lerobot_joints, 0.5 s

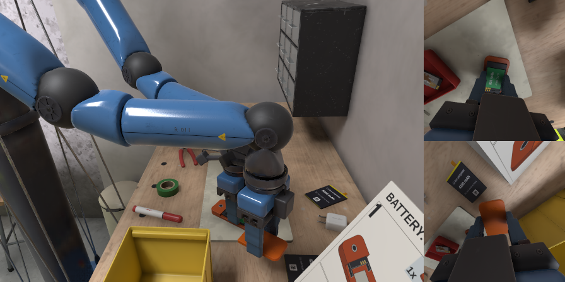R joints -9 42 48 0 -90 26, 661 -123 95, 0 0 -100, -30 -95 0, 48. L joints -23 34 51 0 -84 5, 580 -1 28, 0 0 -100, -31 -95 0, 33. Torso joints 818. Base. Camera 730 -511 507, -33 82 -47, 94 35 -5
{"right_j1.pos": -9.1, "right_j2.pos": 42.1, "right_j3.pos": 47.6, "right_j4.pos": -0.2, "right_j5.pos": -89.6, "right_j6.pos": 26.5, "right_grip.pos": 51, "left_j1.pos": -23.4, "left_j2.pos": 33.5, "left_j3.pos": 50.9, "left_j4.pos": -0.1, "left_j5.pos": -84.2, "left_j6.pos": 5.3, "left_grip.pos": 35, "t1.pos": 817.6, "forward.pos": 0.0, "left.pos": 0.0, "turn_left.pos": 0.0}

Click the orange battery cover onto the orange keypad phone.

{"right_j1.pos": -9.1, "right_j2.pos": 42.1, "right_j3.pos": 47.5, "right_j4.pos": -0.2, "right_j5.pos": -89.6, "right_j6.pos": 26.5, "right_grip.pos": 41, "left_j1.pos": -23.4, "left_j2.pos": 33.7, "left_j3.pos": 50.4, "left_j4.pos": -0.1, "left_j5.pos": -84.0, "left_j6.pos": 5.3, "left_grip.pos": 51, "t1.pos": 817.6, "forward.pos": -0.2, "left.pos": 0.0, "turn_left.pos": 0.0}
